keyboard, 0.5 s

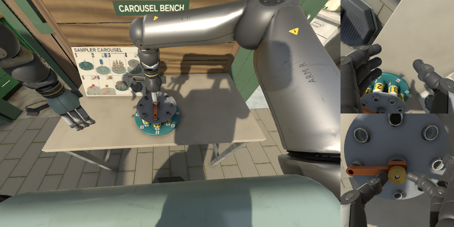R -75 436 406, 0 100 0, -11 0 99, 29, tips 0 -24 145, 23 78 145, 0 23 147, -23 78 145. L -356 393 258, -1 100 0, -60 0 80, 52, tips 0 36 145, 23 -34 147, 0 -34 146, -23 -34 146. Base. Camera 586, 0 81 58, 100 0 0

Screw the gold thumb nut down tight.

R> q18 z6 index 0 15 -9 middle 0 2 0 ring 0 16 -9
